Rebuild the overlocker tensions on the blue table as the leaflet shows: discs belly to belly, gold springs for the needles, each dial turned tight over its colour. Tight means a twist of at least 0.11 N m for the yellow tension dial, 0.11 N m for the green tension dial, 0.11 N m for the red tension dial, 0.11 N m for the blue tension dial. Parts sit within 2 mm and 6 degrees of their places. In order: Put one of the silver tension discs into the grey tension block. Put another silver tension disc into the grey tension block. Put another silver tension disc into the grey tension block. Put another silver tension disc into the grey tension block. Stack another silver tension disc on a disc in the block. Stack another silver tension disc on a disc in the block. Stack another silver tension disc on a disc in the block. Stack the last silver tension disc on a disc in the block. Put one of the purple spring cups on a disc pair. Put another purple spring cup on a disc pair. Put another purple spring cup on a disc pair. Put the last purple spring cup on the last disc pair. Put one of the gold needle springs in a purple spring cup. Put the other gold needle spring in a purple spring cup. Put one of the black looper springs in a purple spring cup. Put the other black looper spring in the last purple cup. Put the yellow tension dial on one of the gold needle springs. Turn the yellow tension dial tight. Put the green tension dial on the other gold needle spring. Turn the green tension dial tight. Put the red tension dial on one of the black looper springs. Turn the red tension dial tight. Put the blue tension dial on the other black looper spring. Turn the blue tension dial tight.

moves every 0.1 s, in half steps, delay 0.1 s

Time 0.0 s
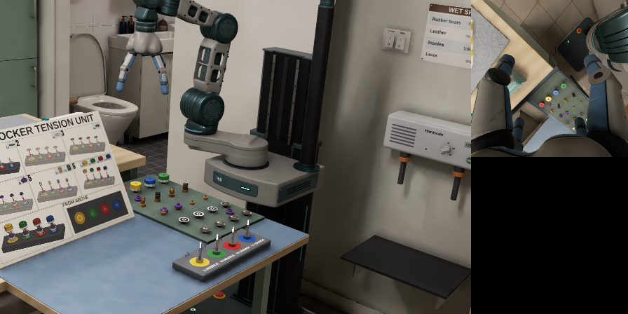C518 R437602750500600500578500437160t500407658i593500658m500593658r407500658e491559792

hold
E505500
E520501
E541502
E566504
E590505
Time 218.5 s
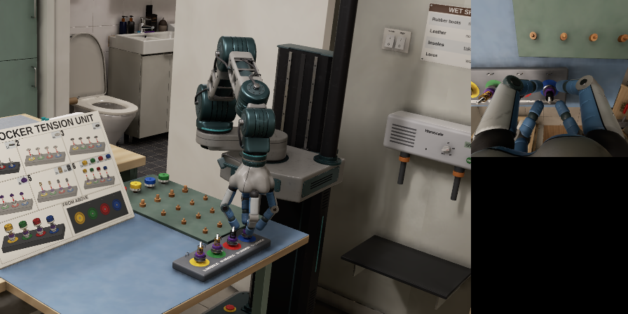C518 R520659632500600500599500513040t500470657i530500657m500530658r470500657e505565697

R499466502
R499452502
R487448513
R469456529
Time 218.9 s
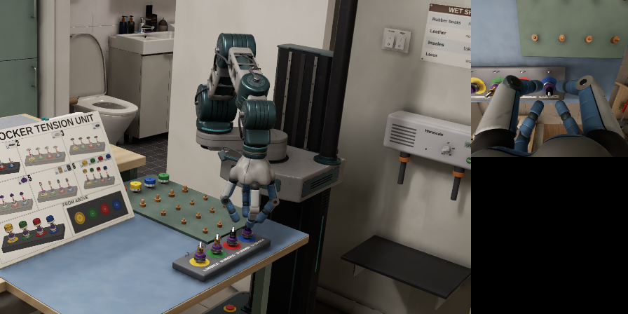C518 R520651633500600500599500513040t500470657i529500657m500530658r470500657e504561700

R447468547
R432478563500502500500
R423488571
R420494574500502500500
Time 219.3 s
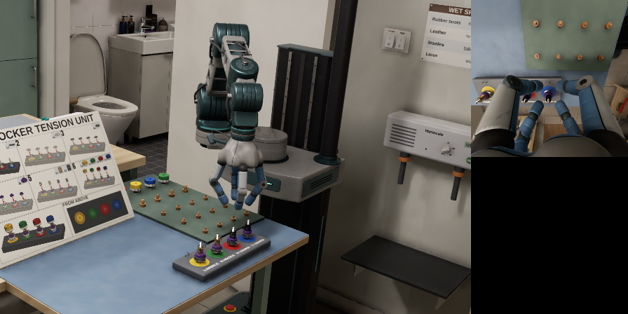C518 R508645643500600500599500513040t500470657i529500657m500530658r470500657e498556713

R420498574e474486571
R420500574502502501500
R419498576502504501500
R418500573
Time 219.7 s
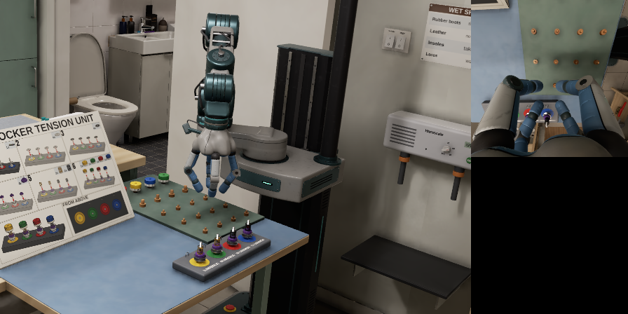C518 R491645659500600499599500511040t500470657i529500657m500530658r470500657e493552727

R418500573
R419500576501502498500
R419500576
R420500574502502501500
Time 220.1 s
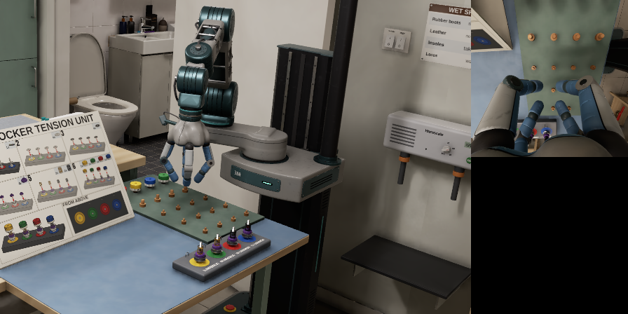C518 R474645674501600500600499510040t500470657i529500657m500530658r470500657e489550739

R420500574502504501500
R420500574
R420504574
R423510571502502501500e487508533
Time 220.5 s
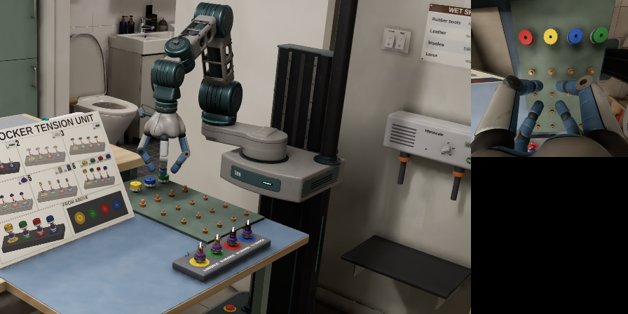C518 R457645689501600500600499508040t500470657i529500657m500530658r470500657e486549748

R429520566
R441530555
R456538539499502502500
R475542521
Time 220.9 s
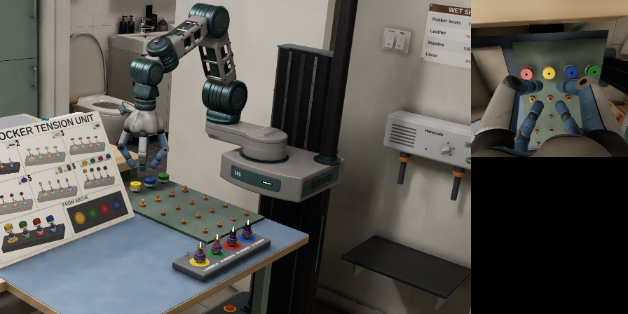C518 R443650702501600500600499507040t500470657i529500657m500530658r470500657e482551751

R488536511
R498526503
R500518500
R500512500
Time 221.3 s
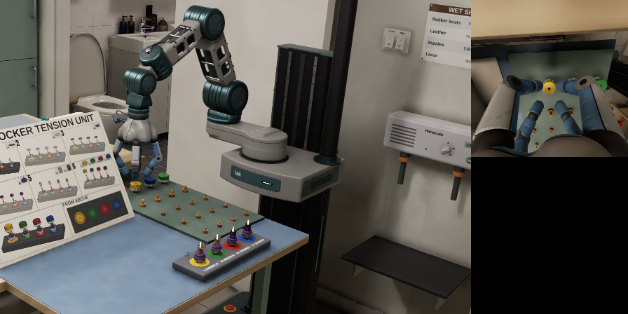C518 R441657704500600500600500507040t500470657i529500657m500530658r470500657e480553750

hold
R498502499
hold
hold
hold
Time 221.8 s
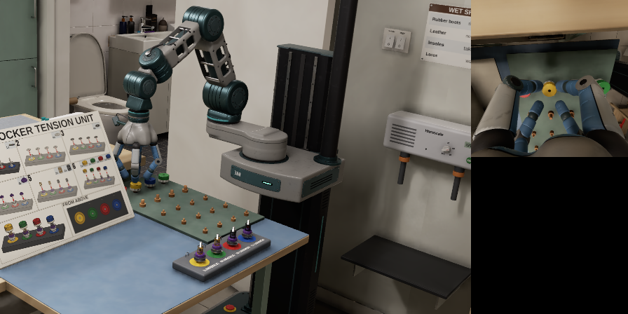C518 R440658704500600500600500507040t500470657i529500657m500530658r470500657e480553750

hold
R503508500
R503518500
R500526500
R500528500
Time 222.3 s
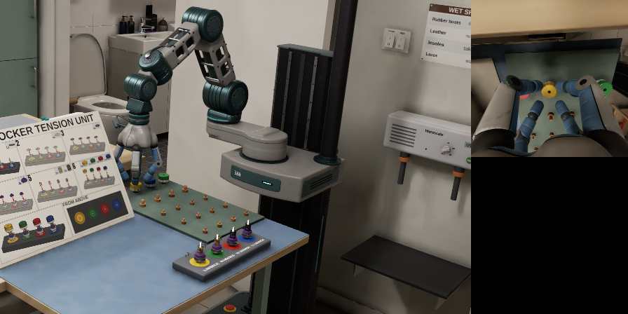C518 R441661704500600500600500507040t500470657i529500657m500530658r470500657e479554748

R500524500
R500516500
R500508500
hold
